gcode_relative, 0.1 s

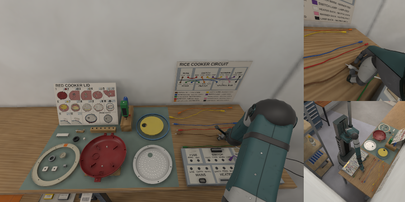R 609 -219 10, 29 24 -93, 62 -78 0, 12, tips 17 28 107, 17 67 108, 6 43 74. Base. Camera 24 181 805, 74 8 -66, 10 -99 0

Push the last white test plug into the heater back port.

G91 G1 X0.5 Y0.0 Z-3.0 A0.0 B0.0 C0.0 S12.5
